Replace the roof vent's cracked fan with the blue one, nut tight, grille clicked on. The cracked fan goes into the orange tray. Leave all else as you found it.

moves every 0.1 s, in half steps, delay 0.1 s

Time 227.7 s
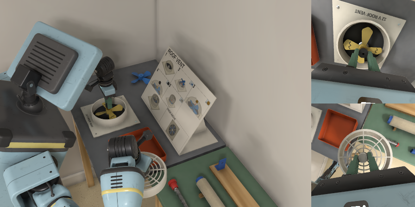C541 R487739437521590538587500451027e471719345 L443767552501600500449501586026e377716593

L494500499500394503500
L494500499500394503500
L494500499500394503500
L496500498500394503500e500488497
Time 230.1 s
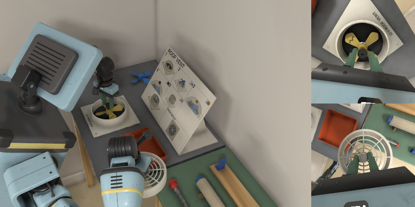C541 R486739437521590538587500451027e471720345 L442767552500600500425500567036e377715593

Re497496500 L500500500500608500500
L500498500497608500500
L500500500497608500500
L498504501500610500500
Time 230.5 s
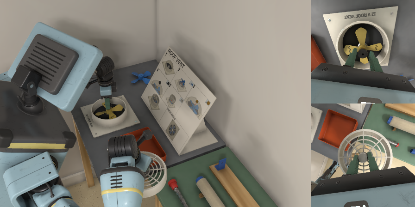C541 R487739437521590538587500451027e471719345 L442767552500600500489500599036e377716593

L500498500499610498500
L500500500499608498500e500504500
L500500500500610500500
L500500500500610500500
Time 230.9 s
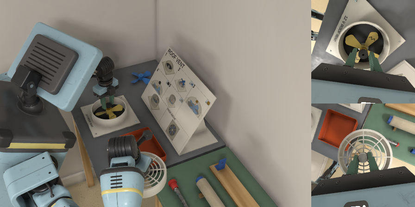C541 R487739437521590538587500451027e471719345 L442767552500600500574500568036e377718593

L500500500497610500500e500504500
L500500500497610500500
L500500500500608500500
L500500500500608500500e500498500
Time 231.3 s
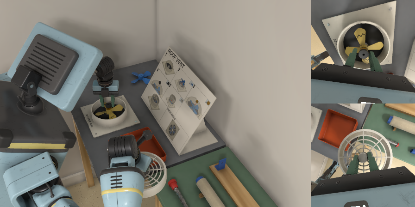C541 R487739437521590538587500451027e471719345 L442767552500600500600500500036e377719593

L500500500500608500500
L500500500499610498500
L499502498497610500500
L500500500500608500500
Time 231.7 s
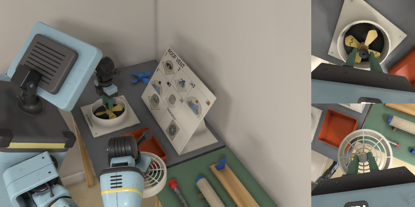C541 R487739437521590538587500451027e471719345 L442767552500600500559500419036e378720593

L500500500500608500500e500498500
L500500500500610500500
L501498502500600500500
L500500500500562500500
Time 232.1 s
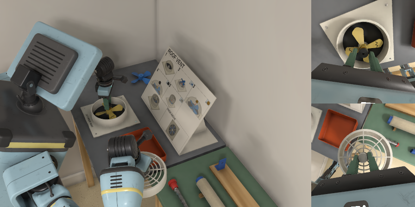C541 R487739437521590538587500451027e471719345 L442767552500600500479500402036e378720593

L500500500500522500500
hold
L500500500500500500479
hold
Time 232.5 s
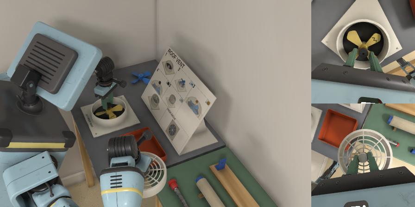C541 R487739437521590538587500451027e471719345 L442767552500600500453500412036e378721593

hold
hold
L500500500500492500500
L500500500500452500500
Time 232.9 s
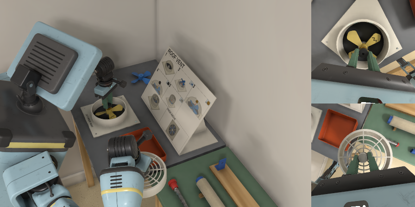C541 R487739437521590538587500451027e471719345 L442767552500600500453500412026e378721593

L500500500500412500500e500494500
L500500500500396500500
L501500502500392500500
L501500502501390502500e502492499
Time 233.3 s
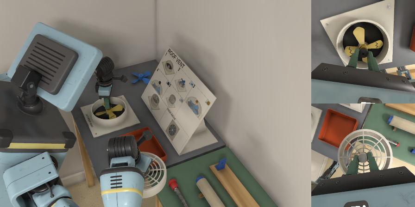C541 R486739437521590538587500451027e471719345 L442767552500600500507500400026e378720593

L500500503501390502500
L500500503503390500500
L500500503503390500500
L498500504503392500500e502494499
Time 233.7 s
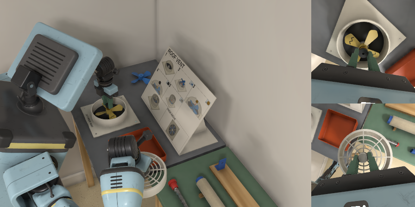C541 R487739437521590538587500451027e471719345 L442767551500600499579500439026e378720593

L498500504501390502500
L498500504501390502500e497490500
Re499498498 L496500505502392503500
L496500505502390503500e500492500
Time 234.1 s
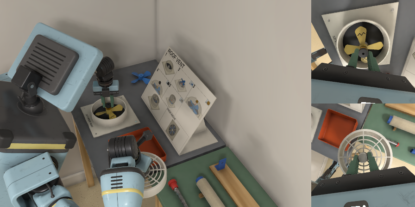C541 R487739437521590538587500451027e471719345 L443767551501600499598499517026e377719593

L495500504502390503500
L494500505502390503500
L494500505502390503500e502492499
L492502503501390504500e497488500
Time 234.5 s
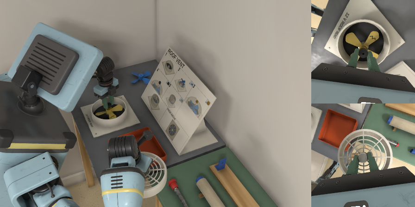C541 R487739437521590538587500451027e471720345 L443767552501600500553500585026e378718593

L494502502500390503500
L494502502500392503500
L493502501501392504500
L493502501501390504500e500492500
